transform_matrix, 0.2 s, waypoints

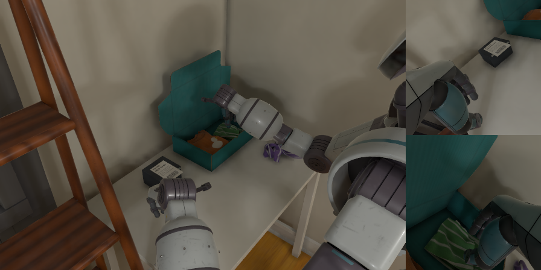R 828 -319 98, 3 -10 -99, 30 -95 10, 33, tips 22 31 153, 30 85 154, 6 85 155. L 604 311 144, 5 -2 -100, -98 19 -5, 29, tips 21 -33 153, 30 -83 154, 6 -83 154. Base. Camera 7 776 999, 55 -60 -58, -74 -67 -1
right matrix: 0.954 0.299 0.029 0.828 0.300 -0.949 -0.099 -0.319 -0.002 0.103 -0.995 0.098; gripper: 0.033; thumb: 0.022 0.031 0.153; index: 0.030 0.085 0.154; middle: 0.006 0.085 0.155
left matrix: -0.188 -0.981 0.046 0.604 -0.982 0.187 -0.018 0.311 0.009 -0.049 -0.999 0.144; gripper: 0.029; thumb: 0.021 -0.033 0.153; index: 0.030 -0.083 0.154; middle: 0.006 -0.083 0.154
base: 0.000 0.000 0.000

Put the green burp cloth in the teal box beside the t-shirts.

right matrix: 0.986 0.163 0.019 0.829 0.164 -0.979 -0.121 -0.338 -0.002 0.123 -0.992 0.086; thumb: 0.021 0.031 0.153; index: 0.030 0.084 0.154; middle: 0.006 0.084 0.155
left matrix: -0.188 -0.981 0.046 0.605 -0.982 0.187 -0.018 0.311 0.009 -0.048 -0.999 0.144; thumb: 0.021 -0.034 0.153; index: 0.030 -0.082 0.154; middle: 0.006 -0.082 0.154
base: 0.001 -0.001 0.000
